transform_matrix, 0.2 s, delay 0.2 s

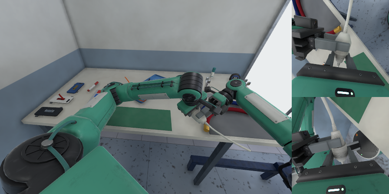R 546 105 141, -82 35 -45, 45 -10 -89, 44. L 561 143 147, 48 -5 -87, -81 34 -47, 34. Camera 122 57 537, 60 51 -62, 64 -77 0
right matrix: 0.352 0.446 -0.823 0.546 0.933 -0.099 0.345 0.105 0.072 -0.890 -0.451 0.141; gripper: 0.044
left matrix: -0.324 -0.814 0.482 0.561 -0.938 0.343 -0.050 0.143 -0.125 -0.469 -0.875 0.147; gripper: 0.034

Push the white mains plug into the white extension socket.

right matrix: 0.366 0.446 -0.817 0.547 0.927 -0.102 0.361 0.112 0.078 -0.889 -0.451 0.143; gripper: 0.034
left matrix: -0.344 -0.810 0.475 0.562 -0.933 0.353 -0.075 0.146 -0.107 -0.468 -0.877 0.148; gripper: 0.024
